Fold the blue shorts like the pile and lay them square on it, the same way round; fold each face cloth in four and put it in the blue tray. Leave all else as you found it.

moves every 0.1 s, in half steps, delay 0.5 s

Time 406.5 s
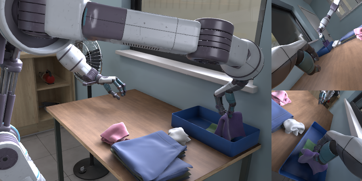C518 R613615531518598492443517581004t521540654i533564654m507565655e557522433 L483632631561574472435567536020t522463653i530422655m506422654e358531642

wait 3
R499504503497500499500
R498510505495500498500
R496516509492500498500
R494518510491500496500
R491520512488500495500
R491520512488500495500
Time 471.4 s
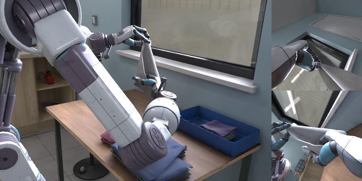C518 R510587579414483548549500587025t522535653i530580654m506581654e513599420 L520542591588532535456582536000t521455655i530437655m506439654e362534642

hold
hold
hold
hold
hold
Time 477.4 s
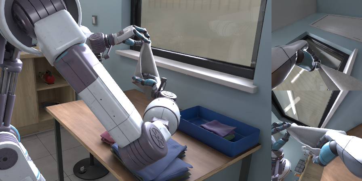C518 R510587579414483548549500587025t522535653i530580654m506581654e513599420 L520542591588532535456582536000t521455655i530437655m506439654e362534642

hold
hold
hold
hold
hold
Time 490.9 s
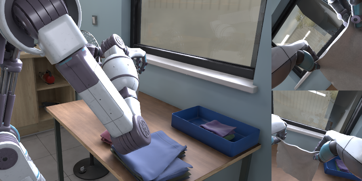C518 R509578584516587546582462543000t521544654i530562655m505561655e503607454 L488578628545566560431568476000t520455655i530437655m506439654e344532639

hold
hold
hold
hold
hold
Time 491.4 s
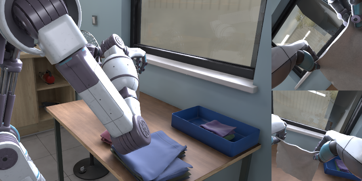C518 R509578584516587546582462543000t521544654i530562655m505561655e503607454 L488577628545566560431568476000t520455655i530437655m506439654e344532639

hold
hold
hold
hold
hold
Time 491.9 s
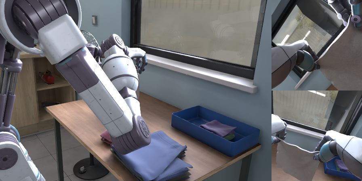C518 R509578584516587546582462543000t521544654i530562655m505561655e503607454 L488577628545566560431568476000t520455655i530437655m506439654e344532639

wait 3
R500508500 L500508500
R502518499 L502518499499500498500
R502530499497500499500e499502482 L502528499
R502534499e498502480 L503532501
R504538500e494506478 L504536502
R507544501e492510474 L505544504498500501500
R512542505e494506478 L510542506
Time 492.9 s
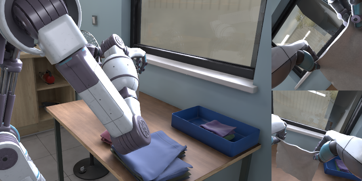C518 R509578584516587546582462543000t521544654i530562655m505561655e503607454 L488578628545566560431568476000t520455655i530437655m506439654e344532639

R517540506 L518538508
R523538508 L524536509
R527536510 L525536511
R528532512 L528534512
R528530514500500500500 L528532514
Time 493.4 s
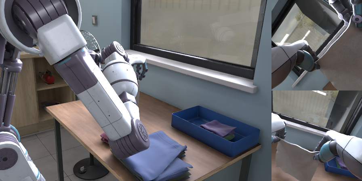C518 R510587584516588545582463544000t521544654i530562655m505561655e501608449 L489587628545567559431568475000t520455655i530437655m506439654e346536639

R528530514e508496498 L530530513501498497500
R531528514499502498500e510494501 L532528512
R533526513 L532528512
R533524513499502498500 L532526516e532512500
R533526513497502499500 L531528514
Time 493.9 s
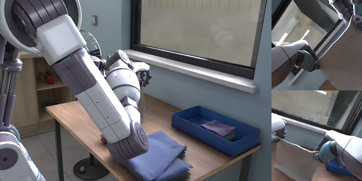C518 R516597586516588545582463544000t521544654i530562655m505561655e501609445 L495597631545567559431568475000t520455655i530437655m506439654e352542638

R532524516 L534524515500498500500
R534522515500502500500 L536522514
R533524513499502498500 L536524514501498497500
R534524515 L533526513
R534524515e510492506 L532524516500500500500
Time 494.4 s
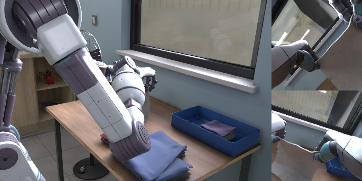C518 R525604590518588543582462543000t521544654i530562655m505561655e503608446 L503604635545566560432569474000t520455655i530437655m506439654e360547638

R536524514e512492505 L534524515
R537522513e510492506 L536522514
R536524514e507496508 L535524512
R534522515e508494509 L535520517
R530522513 L531522514
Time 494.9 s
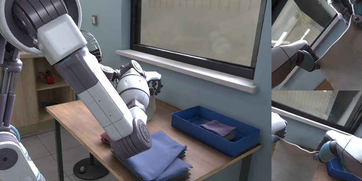C518 R533611594519589542582463543000t521544654i530562655m505561655e503607448 L513611639545566561433570474000t520455655i530437655m506439654e369553637

R529518511 L528518514
R524512509 L524512509
R518510508 L517510506
hold
R503502501 L503502501
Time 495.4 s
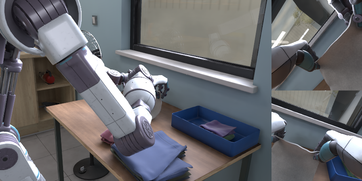C518 R543617598519589542582463543000t521544654i530562655m505561655e506605450 L522617643545566560433569474000t520455655i530437655m506439654e377556636

hold
hold
hold
hold
hold
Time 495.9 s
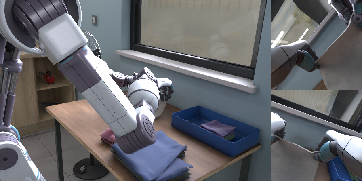C518 R548620600519589542582463543000t521544654i530562655m505561655e507604452 L527621645545566560433569474000t520455655i530437655m506439654e382559634

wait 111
R496502498 L494502497
R492504493 L488504491
R485508490 L480508486e489498501
R481508488 L475510484e487498501
R478512485501502502500 L472514484e482502501
R477514483 L470516483e480504497
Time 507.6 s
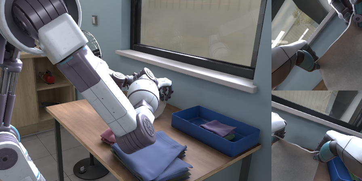C518 R548620600519589542582462542000t521544654i530562655m505561655e507604452 L527621645545566560433569474000t520455655i530437655m506439654e382559634

R475516484 L469518481e480506497
R475512484 L470514483502500499500e480504497
R470522483499500498500 L467522482
R471518485499502494500 L468522484500500500500
R468518488499502494500e482510489 L470522487497500499500
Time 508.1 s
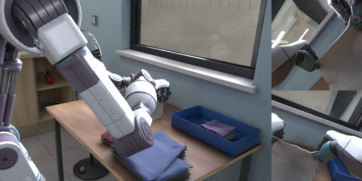C518 R544622598519589542583462542000t521544654i530562655m505561655e505606449 L522623642545566560433569474000t520455655i530437655m506439654e379559634

R466524489497502495500 L471522489
R468522488497502495500 L471522489497502499500
R468524488499502494500 L470524487
R467524487499502494500 L470522487
R467522487498502492500 L470522487
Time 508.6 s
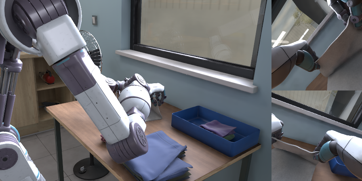C518 R537627593521588542582461541000t521544654i530562655m505561655e500610444 L514628637545566561433570474000t520455655i530437655m506439654e373560634

R470522487498502492500 L471520489
R473520490501502493500 L476520491
R479516491500500496500e488506491 L481518490
R485512495500500496500e494502494 L486512492
R494506497 L494506497
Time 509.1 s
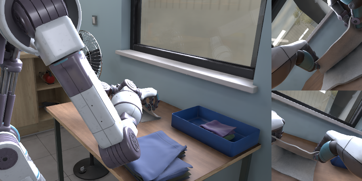C518 R529633590526588540581458540000t521544654i530562655m505561655e493613442 L506634634546567559433570474000t520455655i530437655m506439654e368562633

hold
hold
hold
R500500500
hold
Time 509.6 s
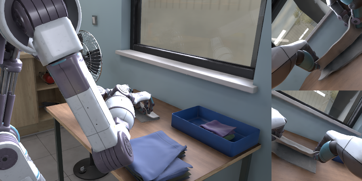C518 R523637588531586539579453540000t521544654i530562655m505561655e489615439 L500638631546566559433570474000t520455655i530437655m506439654e364563631

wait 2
R503494501 L501494502
R504488502 L504486502
R509480504 L506478503e504486507
R510476506 L509474504
R516472507 L516472507
R518474508 L519476510
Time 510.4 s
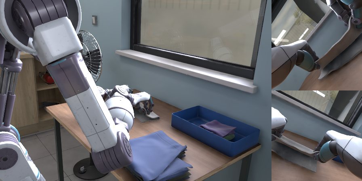C518 R523637588531586539579453540000t521544654i530562655m505561655e488616439 L500639631546566559433570474000t520455655i530437655m506439654e364563631

R527478510 L525478511
R530484513e524490514 L530482513
R533490513 L531490514
R534494515 L534494515
R534496515 L534494515499500498500
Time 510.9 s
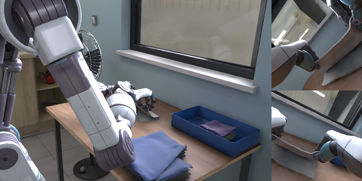C518 R525632589531586539579453540000t521544654i530563655m505561655e490614441 L502633632546567559433570473000t520455655i530437655m506439654e365561633

R528500514 L528500514
R516512507 L515514505
R500528500 L502528499e511508496
R490534494 L490534494
R484532493e490506490 L485530495
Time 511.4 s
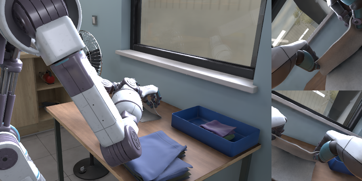C518 R534629592531586539579453540000t521544654i530563655m505561655e495612444 L511629636546566559433570473000t520455655i530437655m506439654e369560633

R479528491 L479530491
R476522491 L476524491
R475516489 L475516489
R475514489 L475512489
R479508491 L479508491
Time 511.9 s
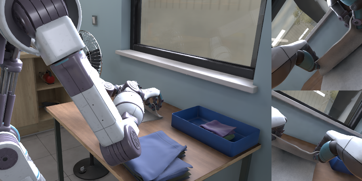C518 R535634593531586539579453540000t521544654i530563655m505561655e495612445 L512635637546567559434570473000t520455655i530437655m506439654e373562633

R484506493 L483506494
R491504496 L491504496
hold
hold
hold
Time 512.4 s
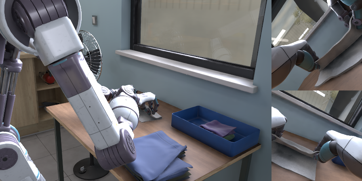C518 R529639591531586539579453540000t521544654i530563655m505561655e491614442 L506640634546566559434570473000t520455655i530437655m506439654e370565631

hold
R497500499501500497500 L499500498
R494502497500502496500 L496502498498500501500
R491504496501502493500 L495504498
R488506495500502491500e492504498 L493504499498502501500
R485508495500504488500e488504500 L492506498498502501500
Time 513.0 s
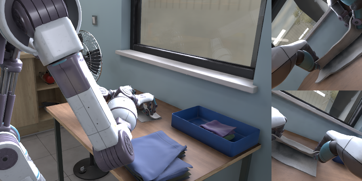C518 R528639590531586539579453540000t521544654i530563655m505561655e489615441 L504640633546566559434570473000t520455655i530437655m506439654e368565631

R485510495500504488500 L489508497498502501500
R486508496500504488500 L489508497498502501500
R488508495501504490500 L492506498
R489506497501502493500 L495504498498500501500
R494504497499502494500 L495504498498500501500
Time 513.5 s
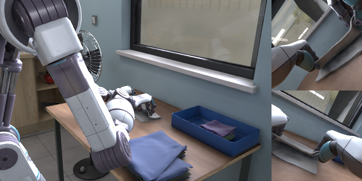C518 R526640589537584539577449539000t521544654i530563655m505561655e488616441 L503641633546568558433569473000t520455655i530437655m506439654e367564631

R496502498
hold
hold
hold
hold
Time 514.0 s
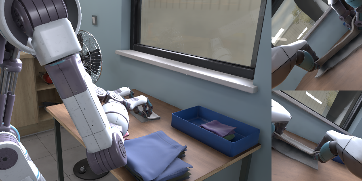C518 R523642588545581538573442536000t521544654i530563655m505561655e484618440 L501643632546569556432568472000t520455655i530437655m506439654e366564631

Rt502515495i500492497m501497497 Lt502484495i499508497m500502499
Rt501506497i500505501m500506499 Lt502493497i500498500m500494500
Rt501496498i500512500m500511498 Lt502504498i500487501m500487500
Rt501493499i500517500m500513500 Lt502507499i500484501m500487500
Rt501491501i500515499m500513501 Lt501510500i500483500m500488501
Ri500508499 Lt500506500i500492499
Rt500498500i500502500 Lt500502500i500498499m500496500
hold
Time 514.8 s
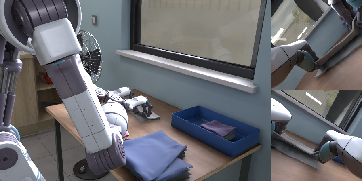C518 R523642588546580538573441536000t520544654i530564655m506564654e483618441 L501643632546569556432568472000t520456654i530437655m506435654e365564631

hold
hold
hold
hold
hold
hold
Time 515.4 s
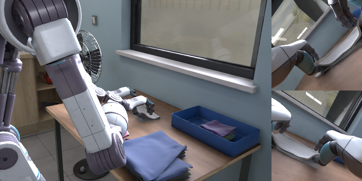C518 R523642588546580538573441536023t522536653i530580655m506580655e483618441 L501643632546569556432568472023t521464653i530420655m506420654e365564631

R494500497 L494500497
R486500492 L487500494
R477500488 L479500491
R471498485 L473498490
R467498482 L468498488e480488505
R464496481 L465496490
R467490482498498505500e497500483 L461490492
R471480485494494510500 L461484492
R478472485494492513500 L465478495
R480470489494494513500 L468476495
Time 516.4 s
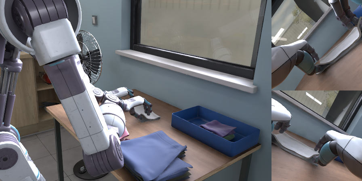C518 R518642585546580538573442536023t522536653i530580655m506580655e480619438 L497643630546569556432568472023t521464653i530420655m506420654e362563631

R487466494494492513500 L469472499500502500500
R492462498494492513500 L472470504
R498462501493490511500 L473468509499504498500
R501464502491488512500e538486511 L474466508499506498500
R502466503491488512500e541484511 L475466509501508497500
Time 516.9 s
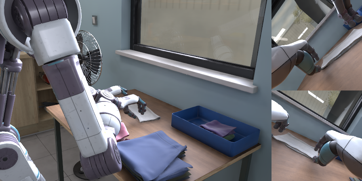C518 R510638581540584537575447540023t522536653i530580655m506580655e480619434 L487640628546569556432568472023t521464653i530420655m506420654e355559632

R502464503491488512500e537484513 L478466510501508497500
R502464503491488512500e533484513 L479464512501506497500
R502464503493490511500e533484513 L481464511501506497500
R502470503494492510500 L484468512501506497500
R501474502494492510500 L486470512499506498500
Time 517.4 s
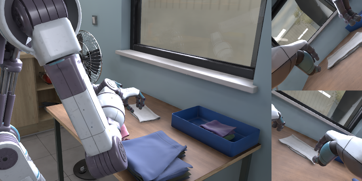C518 R507629580528590534576458549023t522536653i530580655m506580655e485617434 L479631629548569554432568474023t521464653i530420655m506420654e346551634

R501478502495492507500 L490474510
R503482501496494505500 L493480508500502500500
L498490504502502499500
R500496500
hold
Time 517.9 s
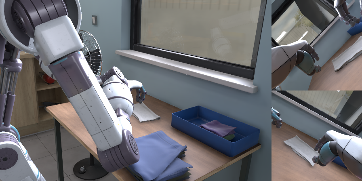C518 R507620580516594530574469559023t522536653i530580655m506580655e494613438 L474622632553567552432570479023t521464653i530420655m506420654e337542634

hold
R504500507498494501500t500499500i500501500m500502500
R506500515496488500500t500495500i500505500m500505500
R511500524496480500500t500492500i500508500m500508500
R511504528494476501500t500490500i500510500m500510500
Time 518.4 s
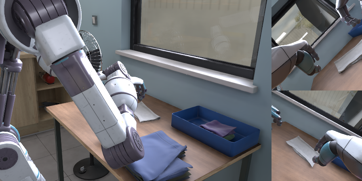C518 R507617580511596527573474563023t522536653i530580655m506580655e497611439 L473618633555567551432571481023t521464653i530420655m506420654e334538634

R513504532493472499500t500489500i500511500m500511500
R513504534493468499500t500491500i500509500m500509500e555462519
R514504536494466501500
R515504535492466502500
R514506533492466502500
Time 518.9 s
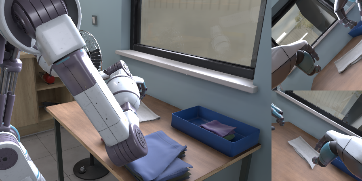C518 R508617583509596526567475570033t522532653i530585655m506585655e501609441 L473618633555566551432571481023t521464653i530420655m506420654e334538634

R513506534492466502500
R513510534491468500500
R513510534493468499500
R512512533494466501500
R512512530492466502500
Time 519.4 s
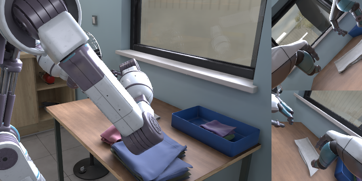C518 R511618592503598520545481587057t521520653i530597655m505597655e514600447 L473618633555566551432571481023t521464653i530420655m506420654e334538634

R512510530492468502500
R511514531493468499500
R512518533495466498500
R512524533496466498500
R513530532496466498500
